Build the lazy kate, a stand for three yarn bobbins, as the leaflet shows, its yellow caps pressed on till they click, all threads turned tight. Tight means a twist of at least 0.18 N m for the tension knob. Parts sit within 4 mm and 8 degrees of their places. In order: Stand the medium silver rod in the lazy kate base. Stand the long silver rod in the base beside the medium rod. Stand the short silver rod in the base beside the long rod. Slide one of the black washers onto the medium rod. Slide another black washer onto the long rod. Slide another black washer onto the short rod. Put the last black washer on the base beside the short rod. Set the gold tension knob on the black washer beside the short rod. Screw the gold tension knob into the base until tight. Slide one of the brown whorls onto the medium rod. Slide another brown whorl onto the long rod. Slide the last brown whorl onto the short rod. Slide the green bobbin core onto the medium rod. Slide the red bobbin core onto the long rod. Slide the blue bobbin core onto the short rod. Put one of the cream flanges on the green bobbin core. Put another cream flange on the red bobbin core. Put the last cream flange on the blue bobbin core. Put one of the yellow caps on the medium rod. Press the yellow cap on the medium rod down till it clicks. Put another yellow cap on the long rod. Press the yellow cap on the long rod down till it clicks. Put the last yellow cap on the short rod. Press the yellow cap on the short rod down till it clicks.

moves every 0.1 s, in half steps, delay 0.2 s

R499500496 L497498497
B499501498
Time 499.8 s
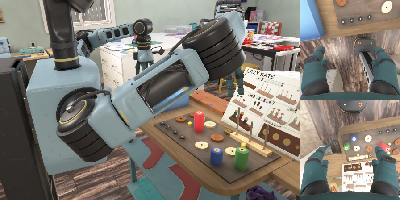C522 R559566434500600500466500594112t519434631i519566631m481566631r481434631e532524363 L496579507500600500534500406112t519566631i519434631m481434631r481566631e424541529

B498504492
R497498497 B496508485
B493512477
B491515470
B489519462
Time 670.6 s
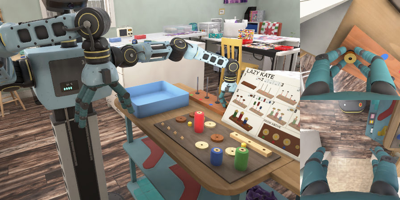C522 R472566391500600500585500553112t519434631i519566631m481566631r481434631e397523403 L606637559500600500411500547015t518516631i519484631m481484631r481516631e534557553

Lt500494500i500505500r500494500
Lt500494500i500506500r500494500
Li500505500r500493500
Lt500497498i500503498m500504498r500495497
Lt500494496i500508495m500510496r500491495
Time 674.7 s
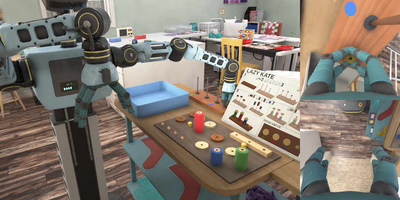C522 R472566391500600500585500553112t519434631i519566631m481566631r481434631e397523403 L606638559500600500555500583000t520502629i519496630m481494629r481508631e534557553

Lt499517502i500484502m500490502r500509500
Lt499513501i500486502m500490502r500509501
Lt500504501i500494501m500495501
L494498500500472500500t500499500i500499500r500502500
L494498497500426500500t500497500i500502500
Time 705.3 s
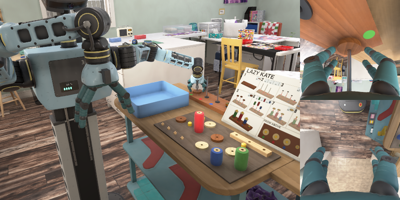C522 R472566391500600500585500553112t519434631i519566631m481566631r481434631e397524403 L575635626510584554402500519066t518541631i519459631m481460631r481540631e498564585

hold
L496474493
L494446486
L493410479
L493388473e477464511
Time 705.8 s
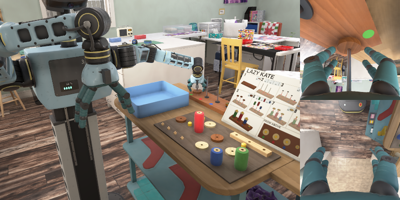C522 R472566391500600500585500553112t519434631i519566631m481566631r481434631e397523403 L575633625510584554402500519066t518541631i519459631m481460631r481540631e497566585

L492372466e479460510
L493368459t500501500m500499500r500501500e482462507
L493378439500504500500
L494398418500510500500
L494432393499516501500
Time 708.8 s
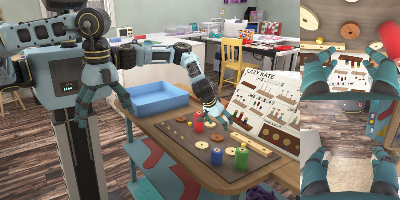C522 R472566391500600500585500553112t519434631i519566631m481566631r481434631e397523403 L575628486545584532443499582067t518542631i519459631m481459631r481541631e538560542

L497506503
hold
hold
hold
hold
hold
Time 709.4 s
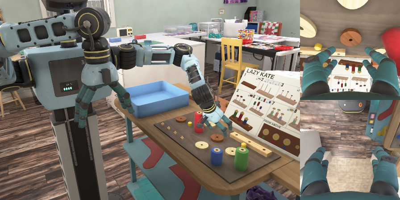C522 R472566391500600500585500553112t519434631i519566631m481566631r481434631e397523403 L575633486545584531444500583067t518542631i519459631m481459631r481541631e539561541

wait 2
L499516501
L497532503
L497544503
L497542503
L497530500
hold
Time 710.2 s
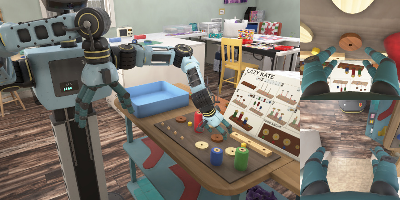C522 R472566391500600500585500553112t519434631i519566631m481566631r481434631e397523403 L575638486545584531444500583067t518542631i519459631m481459631r481541631e539563540

hold
Lt500494500i500506500m500506500r500494500
Lt500488500i500512500m500512500r500488500
Lt500488500i500512500m500512500r500488500
Lt500489500i500512500m500511500r500489500
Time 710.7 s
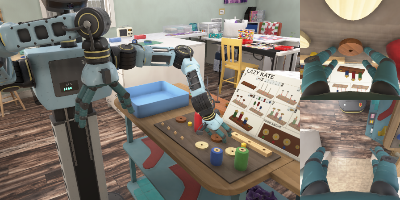C522 R472566391500600500585500553112t519434631i519566631m481566631r481434631e397523403 L575641486545584531444500583061t518539631i519461631m481462631r481539631e539564539

Lt500498499i500505499m500503499r500497499
L497500503t500495498i500512497m500507498r500493498
Lt500491498i500518496m500511497r500489497
Li500516496
Lt500486498i500519496m500511498r500489498
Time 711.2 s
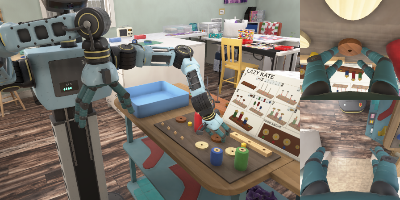C522 R472566391500600500585500553112t519434631i519566631m481566631r481434631e397523403 L575641486545584530444500583048t518532630i519467631m481475630r481526630e539564539

hold
Li500520496m500504499r500496499
hold
hold
L497476500
L499448501
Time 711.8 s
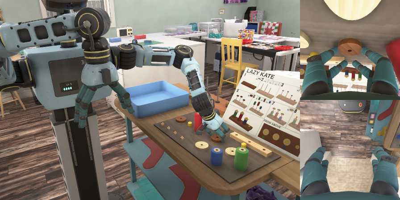C522 R472566391500600500585500553112t519434631i519566631m481566631r481434631e397523403 L575641487545584530444500583047t518531631i519468631m481487627r481513627e539564539

L500414508500498500500
L500392520500494500500
L503390548501490499500
L504400575501484499500
L508422602503478500500
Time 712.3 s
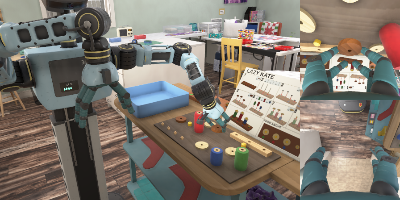C522 R472566391500600500585500553112t519434631i519566631m481566631r481434631e397523403 L575627488544584531442500582047t518531631i519467631m481487627r481513627e538561543

L511444619501474501500e458486579
Re503506500 L511460627501472501500e450492578
L510468632501470499500e448494575
L508472633501470499500e443496571
L508472633501472499500
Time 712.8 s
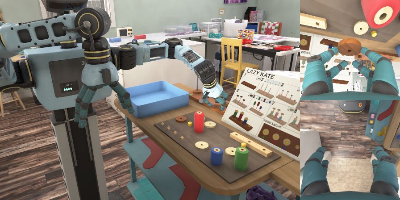C522 R472566391500600500585500553112t519434631i519566631m481566631r481434631e397524403 L578613511538584538430500571047t518531631i519467631m481487627r481513627e530556560

L510472632503472500500
L511472633503472500500
L511472633501470499500
L510472632500470500500e452500537
L508472633500472500500
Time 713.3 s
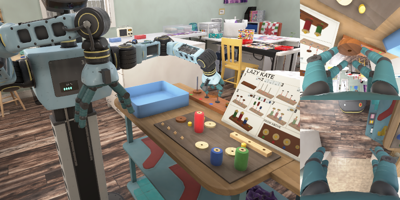C522 R472566391500600500585500553112t519434631i519566631m481566631r481434631e397524403 L580607540530584545417500555047t518531631i519467631m481487627r481513627e517555574

L508472633501472499500
L508472633501472499500
L510472632503472500500
L510472632503472500500
L510472632503472500500e494496503
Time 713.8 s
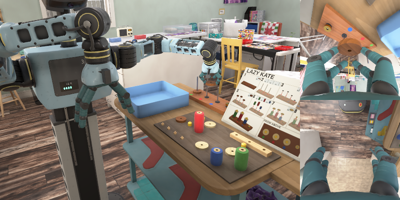C522 R472566391500600500585500553112t519434631i519566631m481566631r481434631e397523403 L583602569519584550407500536047t518531631i519467631m481487627r481513627e507554581

L511472630501472499500
L510472623501474499500
L508476605503478497500
L504480581503482497500
L501488549
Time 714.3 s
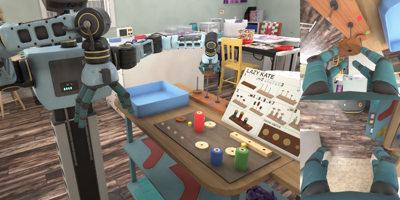C522 R472566391500600500585500553112t519434631i519566631m481566631r481434631e397524403 L586596597508584553401499516047t518531631i519467631m481487627r481513627e505553581

L500492523
hold
hold
hold
hold
hold
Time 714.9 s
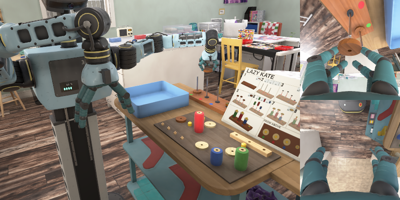C522 R472566391500600500585500553112t519434631i519566631m481566631r481434631e397524403 L586594605505584554400500510047t518531631i519467631m481487627r481513627e507552581

hold
L497516500
L496534499
L496544499
L496542499
L497536500
L497536500
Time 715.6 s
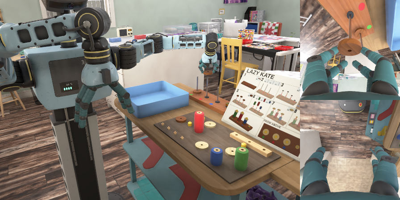C522 R472566391500600500585500553112t519434631i519566631m481566631r481434631e397524403 L586599605506584555401500510047t518531631i519467631m481487627r481513627e507553581

L497552500e504518499
Re503502500 L497574500e507524496
L497594500e513524493
L497604500e511524492
L494604500e516526490
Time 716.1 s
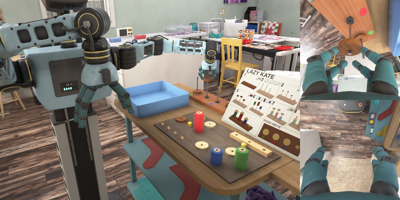C522 R472566391500600500585500553112t519434631i519566631m481566631r481434631e397524403 L586610605505584555400500510047t518531631i519467631m481487627r481513627e507556581

L494596500
L496574499
L497552500t500491498i500515497
L497528500t500497499i500505499
Lt500501500i500499500m500499500r500501500
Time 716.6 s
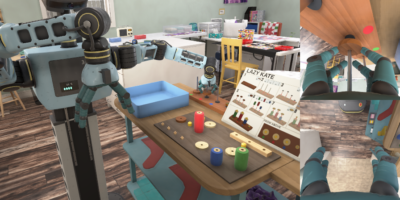C522 R472566391500600500585500553112t519434631i519566631m481566631r481434631e397524403 L586632605505583555400500510047t518531631i519467631m481487627r481513627e510561578

L497502500t500503500i500497500m500497500r500503500
Lt500505500i500495500m500494500r500506500
Lt500513500i500487500m500478503r500522503
Lt500509500i500491500m500477503r500523503
Lt500503500i500498500m500481503r500519503
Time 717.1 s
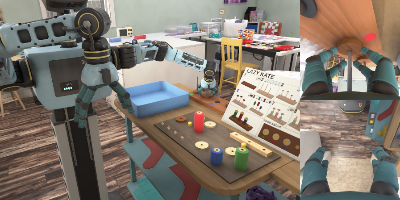C522 R472566391500600500585500553112t519434631i519566631m481566631r481434631e397524403 L586636605506584555401500510054t518534631i519464631m481484627r481516627e511562578

hold
Lm500495501
Lm500497500r500503500
hold
hold
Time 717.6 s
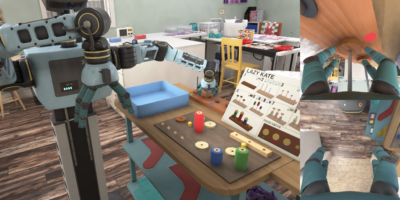C522 R472566391500600500585500553112t519434631i519566631m481566631r481434631e397524403 L586636605506584554401500510067t518541631i519458631m481460631r481540631e511562578

L496476493
L494452483
L493420470
L490400459500498500500
L477396443499490501500e484482510
L463408426496480501500e490488507
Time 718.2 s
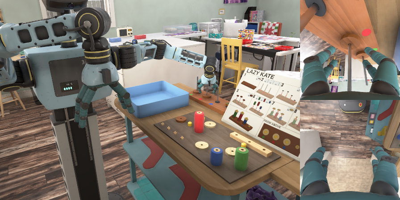C522 R472566391500600500585500553112t519434631i519566631m481566631r481434631e397524403 L586627601506584554401500510067t518541631i519458631m481459631r481541631e509560579

L442444414494470503500e493498504
L429482407493462501500e494506503
L421512404493456501500e494504503
L417530405492454500500e501486501
Re503498500 L415538407490452501500e504476499
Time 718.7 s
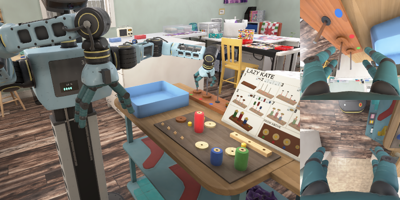C522 R472566391500600500585500553112t519434631i519566631m481566631r481434631e397524403 L576614584497586551400501492067t518541631i519458631m481459631r481541631e506558581

L414540408489452500500e503470497
L414540405489452500500e506486497
L414540405490452499500
L414540405489452497500
L414540405490452496500
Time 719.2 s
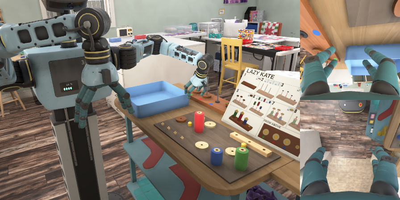C522 R472566391500600500585500553112t519434631i519566631m481566631r481434631e397524403 L558622564482589542409501459067t518541631i519458631m481459631r481541631e505554582

L414540405490454496500
L418538409490456496500e501518499
L431532422492462497500e500520500
L446524441493470499500
L466514463496480499500
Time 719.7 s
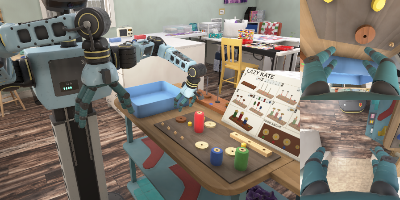C522 R472566391500600500585500553112t519434631i519566631m481566631r481434631e397524403 L541631544474592530427501432067t518541631i519458631m481459631r481541631e506556581

L480506483497490500500
hold
hold
hold
hold
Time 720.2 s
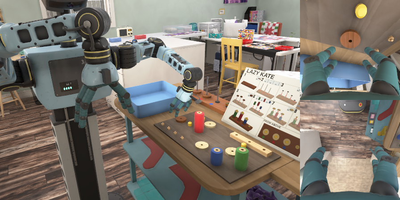C522 R472566391500600500585500553112t519434631i519566631m481566631r481434631e397524403 L535633538471593525435500424067t518541631i519458631m481459631r481541631e506558581

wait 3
L499516501
L499534501
L499548501
L499546501
L499532501
hold
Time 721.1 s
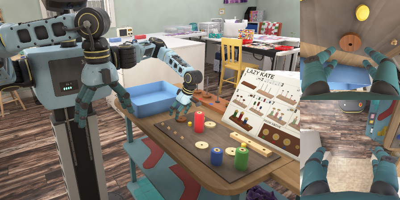C522 R472566391500600500585500553112t519434631i519566631m481566631r481434631e397524403 L535638538471593525435500424067t518541631i519458631m481459631r481541631e508558580

hold
Lt500494500i500506500m500506500r500494500
Lt500487500i500512500m500512500r500488500
Lt500488500m500512500r500488500
Lt500490500i500512500m500511500r500489500
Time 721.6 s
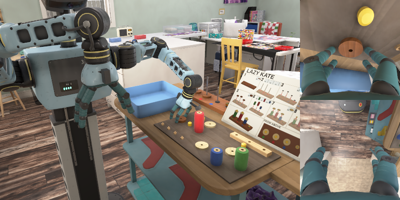C522 R472566391500600500585500553112t519434631i519566631m481566631r481434631e397524403 L535642538472593525435500424065t518540631i519459631m481460631r481540631e509558579

Lt500501500i500499500m500505500r500495500
Lt500499500i500501500m500501500r500499500
Lt500495499i500508499m500506499r500494499
Lt500490498i500515498m500512497r500488497
Lt500488497i500519496m500515495r500485495
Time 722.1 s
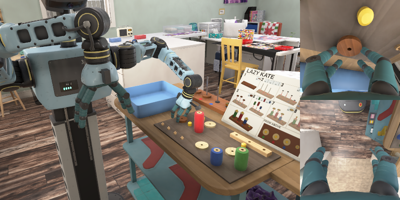C522 R472566391500600500585500553112t519434631i519566631m481566631r481434631e397524403 L535642538472593524435500424051t518531631i519464631m481473631r481527631e509558580

hold
Lt500488498i500521496m500508498r500492498
hold
Lm500502500r500498500
hold
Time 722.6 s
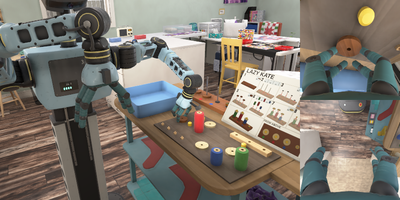C522 R472566391500600500585500553112t519434631i519566631m481566631r481434631e397524403 L535642538472593525435500424047t518528630i519465631m481488627r481512627e509558580

hold
L501480504500502500500
L510458510500506500500
L531444528500514500500t500490498i500518497m500498501r500502501e486496508
L557442548500524500500t500491499i500516498m500496502r500504502e487500507
L576444565500532500500t500490498i500518497m500498501r500502501
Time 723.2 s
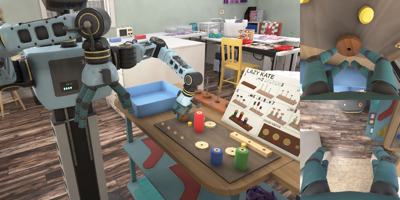C522 R472566391500600500585500553112t519434631i519566631m481566631r481434631e397524403 L537638539472593525433500426047t518528631i519465631m481490627r481510627e508557580

L588448574500538500500t500488497i500520496m500501499r500499499
L590450576501540501500i500521496m500503499r500497499
L593450576503540500500
L593448576501540499500e518494490
L593448576501540499500e516496490
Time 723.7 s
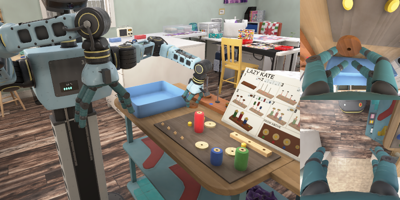C522 R472566391500600500585500553112t519434631i519566631m481566631r481434631e397524403 L554627553478593530417499444047t518528631i519465631m481489627r481511627e506556581

L592450578501542499500e521498487
L592450578503542497500
L592450575503542497500i500520496m500499500r500501500
L592448575503540497500
L590450574501540499500t500489498i500519497m500498501r500502501
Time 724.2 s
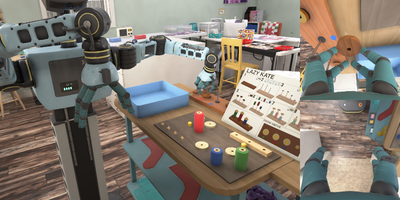C522 R472566391500600500585500553112t519434631i519566631m481566631r481434631e397524403 L575616569488593535405499470047t518528631i519465631m481490627r481510627e510555579

L588452571501538499500
L574460559503532497500t500488497i500520496m500501500r500499500
L555468547503526497500
L531480528
hold
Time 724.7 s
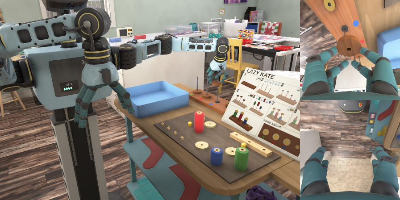C522 R472566391500600500585500553112t519434631i519566631m481566631r481434631e397524403 L594607583497593537400499496047t518528631i519465631m481489627r481511627e518553573

Lt500489498i500519497m500499500r500501500
Lt500493499i500514498m500494502r500506502
Lt500496500i500510499m500490503r500510503
Lt500495499i500511499
Lt500494499m500496501r500504501
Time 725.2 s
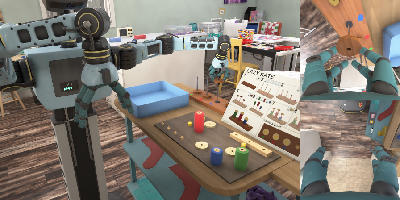C522 R472566391500600500585500553112t519434631i519566631m481566631r481434631e397524403 L597605586500593538400499501048t518529631i519465631m481487628r481513628e520553571

L497498500
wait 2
L497514500
L499532499
L499540499
L499538499t500493498i500512498m500501499r500499499
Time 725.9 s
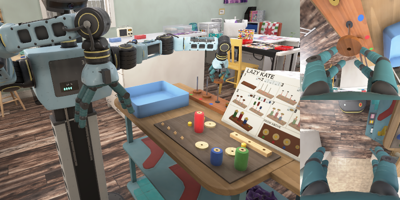C522 R472566391500600500585500553112t519434631i519566631m481566631r481434631e397524403 L597607586500593538400499501048t518529631i519465631m481481630r481519630e520553571

L497536500t500492498i500514498m500503499r500497499
L497536500t500491498i500516497m500504498r500496498
L497552500t500490498i500518497m500505498r500495498
L497572500t500489497i500519496m500505498r500495498
L497586500t500488497i500521495m500505498r500495498
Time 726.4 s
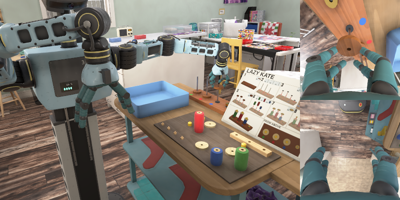C522 R472566391500600500585500553112t519434631i519566631m481566631r481434631e397524403 L597616586500593538400499501047t518529631i519465631m481484628r481516628e521554570

L497588500i500521496m500504499
L497572500r500498500
L496552501t500491498i500516497m500501500
L496526501t500497499i500505499m500499500r500501500
L496510501t500501500i500499500m500497500r500502500
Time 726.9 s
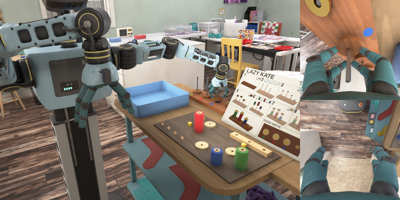C522 R472566391500600500585500553112t519434631i519566631m481566631r481434631e397524403 L597633586499592538400499501047t518528631i519465631m481490627r481511627e524557567

Lt500503500i500497500m500495500r500504500
Lt500505500i500495500m500494501r500506501
Lt500514500i500486499m500477503r500524503
Lt500510501i500490500m500476504r500524504
Lt500505501i500498500m500480503r500520503
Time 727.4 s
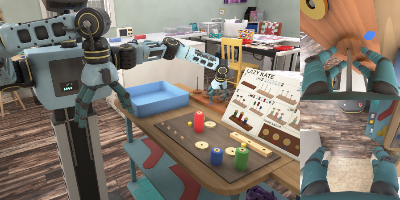C522 R472566391500600500585500553112t519434631i519566631m481566631r481434631e397524403 L597636586500593538400499501056t518533631i519461631m481484627r481516627e525557566

Li500505500m500489501r500511501
hold
Lm500497500r500503500
hold
hold
L497474494r500501500e490504507
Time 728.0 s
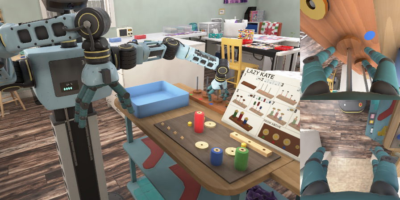C522 R472566391500600500585500553112t519434631i519566631m481566631r481434631e397524403 L597636586500593538400499501067t518541632i519458631m481460631r481540631e525557566

L497446486500500497500
L496412479
L496388473
L496374467500502500500
L497370460t500496499i500504500m500503500r500496500
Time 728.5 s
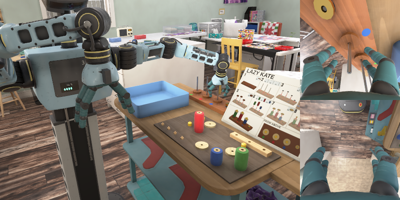C522 R472566391500600500585500553112t519434631i519566631m481566631r481434631e397524403 L597626583501593537400501501066t518541632i519458631m481460631r481541631e522557569

L496380442501508501500t500498499i500505500m500505500r500495500
L492398421501514501500t500497500i500504500m500503500r500497500
L489432395500522500500t500496500i500507500m500507500r500494500
L487464377499528501500t500499500i500501500m500500501r500499500
L486492367499534501500m500499500r500501500
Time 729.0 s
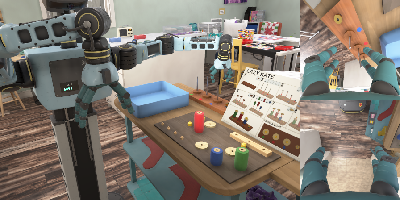C522 R472566391500600500585500553112t519434631i519566631m481566631r481434631e397524403 L596602571503593537400501507059t518538631i519463631m481463631r481537631e520553571

L486510364499536501500i500498500r500502500
L486518364499538501500
L486520361499538501500
L486520361499538501500
L486520361499536501500
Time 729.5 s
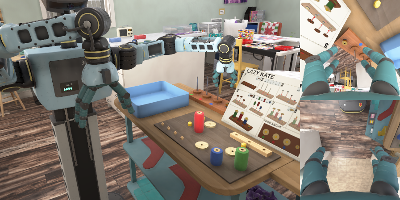C522 R472566391500600500585500553112t519434631i519566631m481566631r481434631e397524403 L594601543512593535405500532057t518537631i519464631m481463631r481537631e524553567

L484522363497536500500
L483522364497536500500
L483520364496538501500
L484520366497536503500
L486520364499536501500e538514425
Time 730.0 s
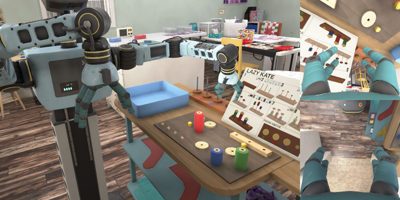C522 R472566391500600500585500553112t519434631i519566631m481566631r481434631e397524403 L592606513521593530417500556057t518537631i519463631m481463631r481537631e531555557

L486520364497536500500e535512419
L486518364497538500500e530510414
L484518366497538500500e525510409
L484518366497536500500e520510407
L484518366499536499500
